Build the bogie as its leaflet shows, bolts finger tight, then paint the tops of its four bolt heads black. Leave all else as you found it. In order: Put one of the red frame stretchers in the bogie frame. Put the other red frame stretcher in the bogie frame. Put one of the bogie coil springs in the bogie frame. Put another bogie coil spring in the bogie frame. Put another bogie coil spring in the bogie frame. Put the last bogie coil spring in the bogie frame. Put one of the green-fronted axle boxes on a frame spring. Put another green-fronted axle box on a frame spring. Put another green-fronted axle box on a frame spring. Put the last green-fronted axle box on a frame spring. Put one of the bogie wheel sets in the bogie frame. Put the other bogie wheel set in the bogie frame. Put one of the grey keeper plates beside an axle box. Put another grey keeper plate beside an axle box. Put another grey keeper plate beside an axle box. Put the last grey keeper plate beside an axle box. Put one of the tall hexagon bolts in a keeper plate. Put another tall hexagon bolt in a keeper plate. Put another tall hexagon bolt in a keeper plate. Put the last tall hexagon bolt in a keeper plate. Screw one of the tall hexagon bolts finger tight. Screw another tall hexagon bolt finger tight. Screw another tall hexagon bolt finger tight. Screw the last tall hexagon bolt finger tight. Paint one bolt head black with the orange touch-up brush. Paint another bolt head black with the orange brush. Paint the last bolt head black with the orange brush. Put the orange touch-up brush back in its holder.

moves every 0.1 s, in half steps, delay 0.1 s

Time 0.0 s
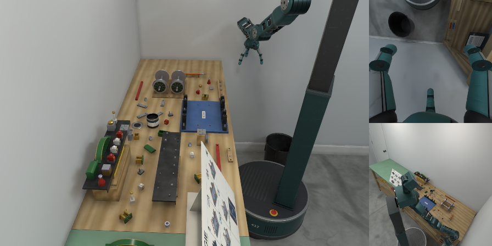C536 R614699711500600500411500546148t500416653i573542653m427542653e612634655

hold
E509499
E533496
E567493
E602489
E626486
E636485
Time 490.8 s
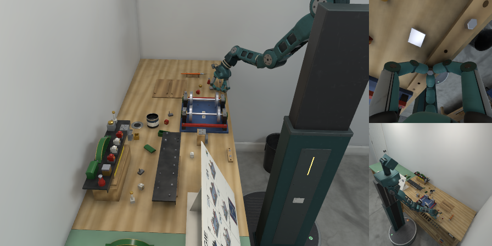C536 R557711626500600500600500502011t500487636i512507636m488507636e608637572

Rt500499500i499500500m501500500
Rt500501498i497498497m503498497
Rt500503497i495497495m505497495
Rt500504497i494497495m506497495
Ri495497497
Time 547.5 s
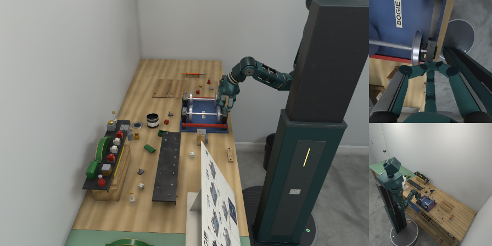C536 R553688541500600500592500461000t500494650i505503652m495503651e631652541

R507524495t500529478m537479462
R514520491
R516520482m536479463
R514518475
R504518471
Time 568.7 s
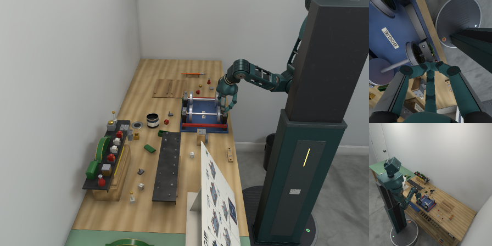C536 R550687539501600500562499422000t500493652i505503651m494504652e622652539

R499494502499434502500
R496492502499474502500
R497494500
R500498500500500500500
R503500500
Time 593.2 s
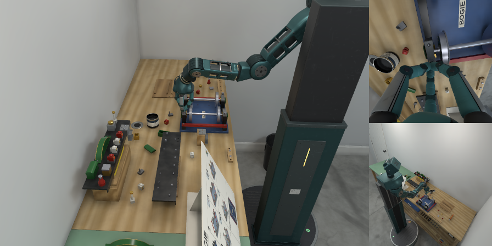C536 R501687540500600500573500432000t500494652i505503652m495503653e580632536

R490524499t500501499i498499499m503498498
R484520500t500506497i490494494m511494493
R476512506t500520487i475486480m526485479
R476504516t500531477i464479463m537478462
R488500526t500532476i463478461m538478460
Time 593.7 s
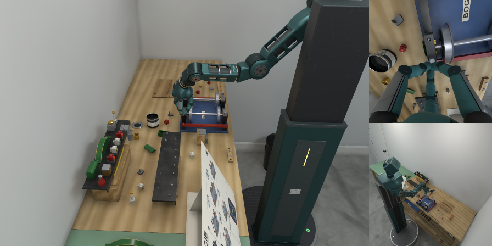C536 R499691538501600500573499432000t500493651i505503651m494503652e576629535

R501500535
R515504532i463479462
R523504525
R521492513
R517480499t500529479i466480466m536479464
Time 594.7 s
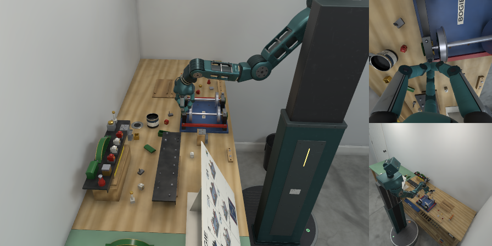C536 R502688539500600500573500432000t500493651i505503651m494503652e580632535

R484518500
R476508509t500514493i483490488m518490487
R477502517t500526483i469482472m532482471
R488500526t500531476i463479461m538478460
R499500534t500531477i463479462m537478461
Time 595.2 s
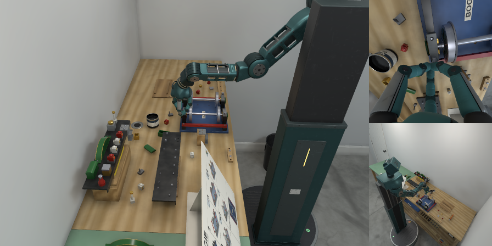C536 R498691538500600500573499432000t500493651i505503651m494503651e576629535

R515504532
R523504525t500497502i502501502m499500501
R522494514t500500502i500500502m501499501
R522480511501496496500t500494501i508504502m494503501
R523474507503470497500t500491499i515509502m493504499
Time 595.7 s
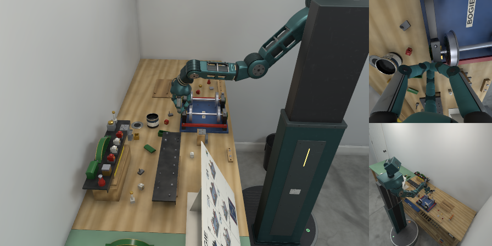C536 R498690542499600499573500432000t500490653i503502651m491505654e578631537

R520478499500444500500i516509502
R514488493500430500500t500495500i508505501
R505492491500430500500i501501500
R499496492500454500500i498499500
Rt500501500
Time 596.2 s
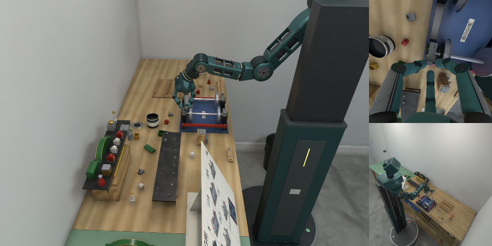C536 R502686542500600500595500469021t500482652i518510653m485509653e584636540

R502498501500498500500i498499500
Rm501499500
hold
hold
R498506499t500502501i497498500m503499500
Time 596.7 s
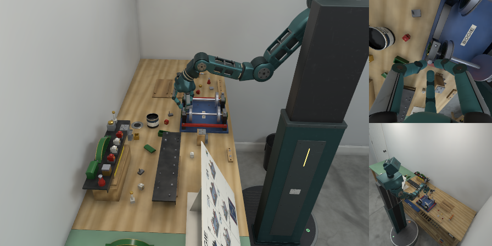C536 R502685542500600500597500477018t500483652i515509653m485509653e585636540

R498510499500498500500t500504501i495497500m505497500
Rt500505500
R502504501t500506500i495497500m505497500
R502510501t500506500i495497500m505497500
R500520500t500506500i495497500m505497500
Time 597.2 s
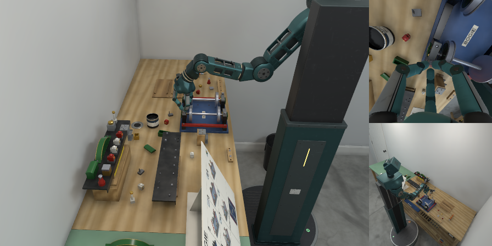C536 R502687542500600500598500478007t500488653i510506653m490506653e585637540

R500528500i497498499m503498499
R501532498500502500500t500510494i487493492m512493492
R501532498498514499500t500522486i472484478m527484478
R501532498497528497500t500531476i461478462m538478462
R500530500498536496500t500532475i460477460m539478460
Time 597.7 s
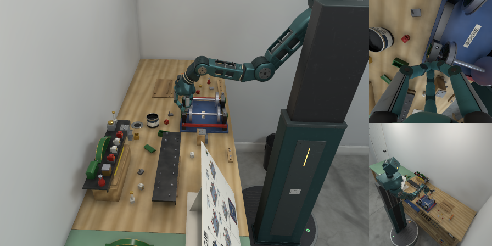C536 R502689542498600500597502475000t500494652i507504652m493504652e585636540

R500530500500538497500
R500530500501538496500
R500530497500538497500
R500530500498538496500
R500530500498538496500
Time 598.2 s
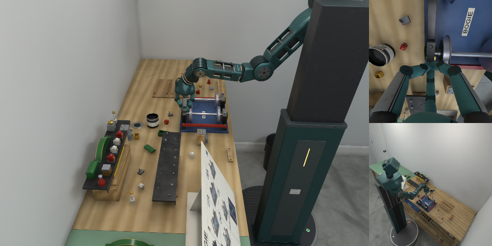C536 R502689542499600500584501446000t500494652i506504652m494504652e582634538

R500530500500538497500
R501530498500538497500
R501530498500540497500
R500526500500538497500
R501506498500524497500
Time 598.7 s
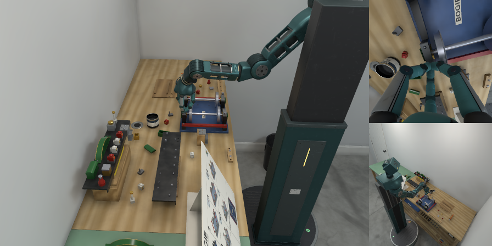C536 R502689542499600500559501420000t500494652i506504652m494504652e577630535

R501486498500504497500t500531476i462478461m538478461
R501482498500460497500t500523484i471483474m530483474
R501482498500418500500t500505495i491495491m510494491
R503484500497392503500t500491500i506504499m494504499
R504490501499394502500t500489501i509505501m491505501
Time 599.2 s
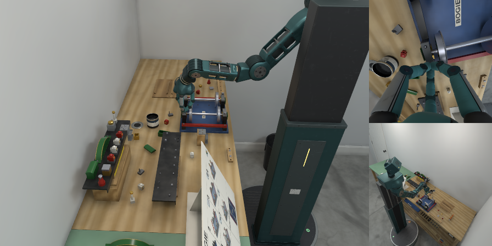C536 R502687542501600500581499441000t500493651i506504651m494504651e582635538

R500496503500432503500
R496494502502472501500t500496501
hold
R500498500498500499500
hold
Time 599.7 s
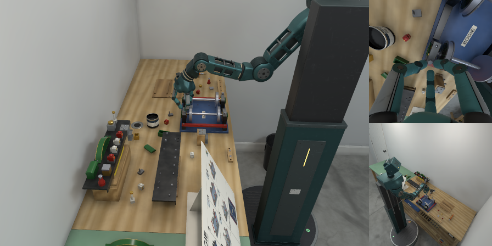C536 R502686542500600500598500478017t500483652i514508652m486508652e585637540

R503498500
hold
hold
hold
hold
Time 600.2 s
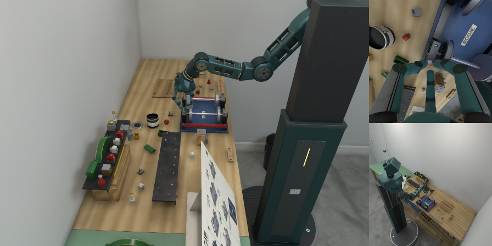C536 R502685542500600500598500478017t500483652i515508653m486508653e585636540

R503504500502500501500t500505500i496497500m504497500
R503508500
Rt500505500i495497500m505497500
R500506500t500505500i495497500m505497500
R500512500t500505500i495497500m505497500
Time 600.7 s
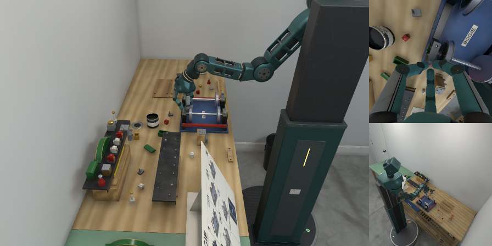C536 R502686542500600500598500478008t500488652i511506653m489506653e585637540

R502520501t500505500i495497500m505497500
R502528501t500502500i498499499m502499499
R500530500500504500500t500505498i494496497m506496497
R500532500500516500500t500516491i479488486m521488485
R500532500500528497500t500527481i466480470m534480469
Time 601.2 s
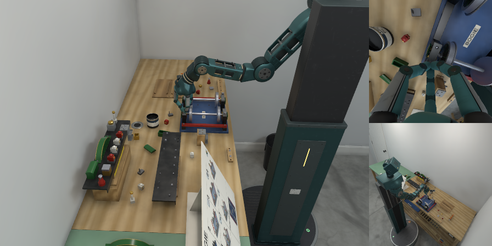C536 R502689542499600500597501477000t500492653i508504653m493504653e585637540

R500532500498536496500t500533475i460477460m539477459
R500532500498538496500
R500532500500538497500
R500532500500538497500
R500532500498540496500
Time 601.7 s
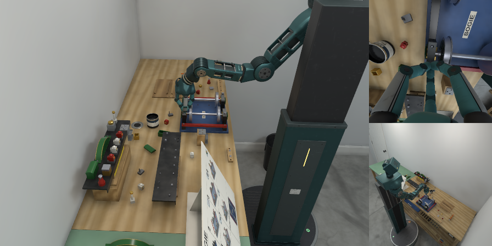C536 R502689542498600501586502449000t500493652i507504652m493504653e583635537

R500532500498540496500
R500532500500540497500
R500532500500540497500
R502532501498540496500
R502528501498536496500
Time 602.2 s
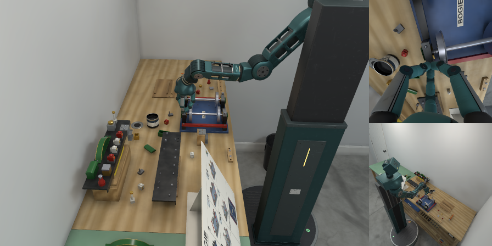C536 R502689542498600501567502426000t500493652i507504653m494504653e579632536

R502508501500524497500
R502488501500504497500t500532475i461478460m538478460
R502482501500460497500t500523483i470483473m530483473
R502482501501416498500t500505494i490494491m510494491
R503484500500392503500t500492500i506504499m494504499
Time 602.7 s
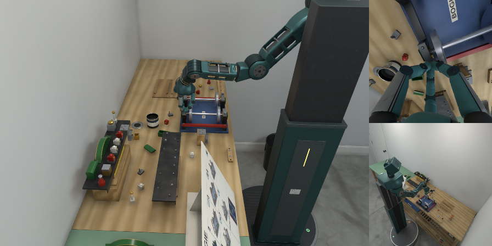C536 R502689542501600500562499422000t500493652i506504653m494504653e579632536

R503488500500396503500t500490501i509505500m491505500
R502496501499432502500
R496494502500472500500t500496501
Ri502501501m498501501
hold
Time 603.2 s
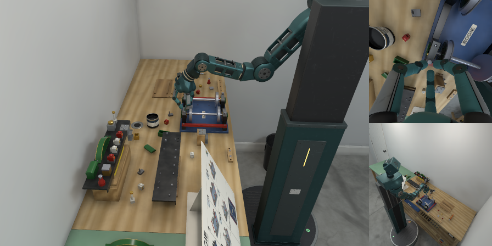C536 R502686542500600500597500478016t500484652i514508652m486508652e585637540

hold
hold
hold
hold
hold
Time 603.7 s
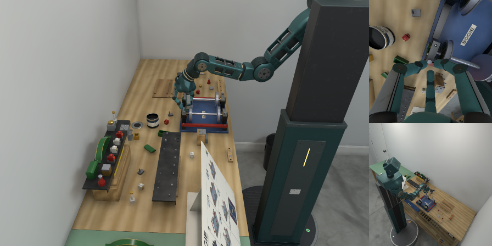C536 R503685542500600500597500477017t500483652i515509653m485509653e585637540

hold
R504480501500506506500
R509466505499518513500
R518472513497544519500
R525492520494570522500
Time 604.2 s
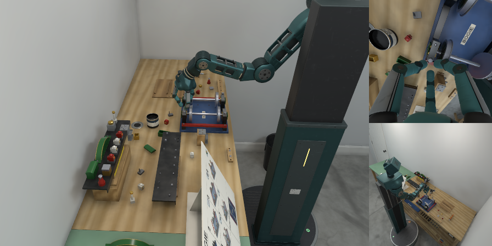C536 R503681542494600500595505469017t500483652i515509653m485508653e589639540

R530500523490584523500
R530502523486586525500
R528502522483586525500
R528502522480584525500
R528500522478584526500
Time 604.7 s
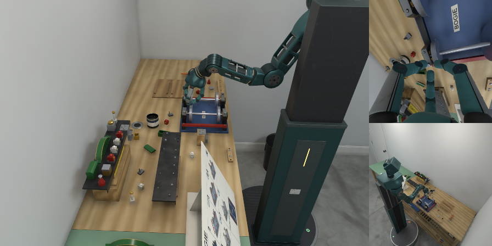C536 R509681548475597501554515417017t500483652i515509653m485508653e597644538

R528502522475582526500
R527500521469582526500
R528502522466580526500
R527500524465578528500
R530502523462576528500
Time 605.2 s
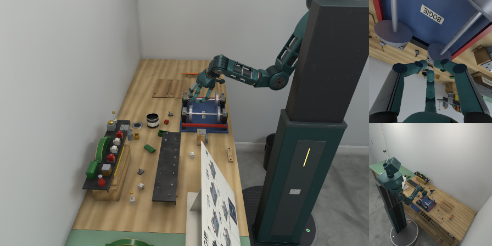C536 R517681554452588504477492403017t500483652i515509653m485508653e604647540

R530502523459576528500
R530502523457574528500
R527502524454572531500
R527502524451568532500
R528502522447568531500
